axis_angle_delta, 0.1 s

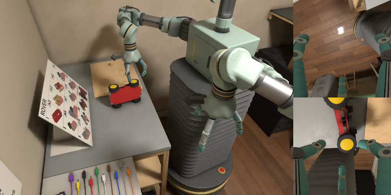R 386 -186 177, 1 12 -99, -71 -70 -9, 78, tips 0 -47 146, 41 23 147, -41 24 146. L 333 369 313, 0 0 -100, 0 -100 0, 142, tips 0 82 147, 71 -41 147, -71 -41 147. Base. Camera 681 668 825, -29 -68 -67, -91 41 -2

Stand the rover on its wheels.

right position: -0.1 0.5 -0.3; rotation: 0.00 -0.12 0.99 33.2; gripper: 7.9; thumb: 0.0 -0.1 0.0; index: 0.1 0.1 0.0; middle: 0.0 0.0 0.0
left position: 0.0 0.0 0.0
base: 0.0 0.0 0.0
